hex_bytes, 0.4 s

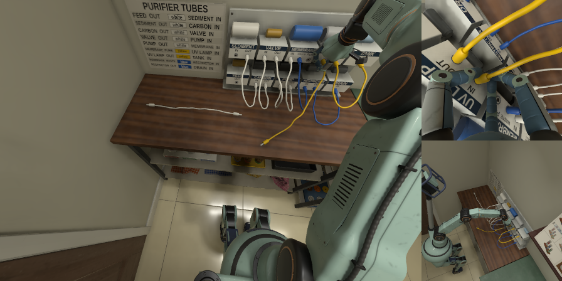R 466 375 586, 14 90 42, -95 24 -19, 11, tips 0 -27 141, 6 2 144, -7 4 141. Base. Head 6 60. Camera 566, 0 87 50, 100 0 0

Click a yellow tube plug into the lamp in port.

8038017F3800800800E928008008008008008007AA7A77E07FC801800800800
